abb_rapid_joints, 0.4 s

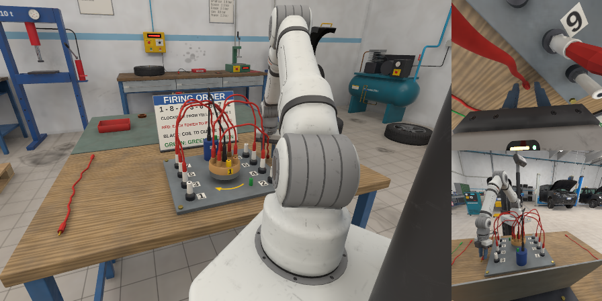R joints 56 51 92 -7 27 -160, 403 -533 33, 7 -19 -98, 94 34 0, 32. Torso joints 527. Base. Camera -31 344 475, 56 -72 -40, -79 -61 0
MoveAbsJ [56.2,50.7,91.5,-6.7,26.6,-160.1], vmax, fine, tool0;
g_MoveTo 31.6;
Set_torso [526.7];
Set_base [0.0,0.0,0.0];

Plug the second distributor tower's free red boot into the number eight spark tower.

MoveAbsJ [56.2,52.0,91.0,-7.0,25.8,-160.0], vmax, fine, tool0;
Set_base [-0.1,0.0,0.0];
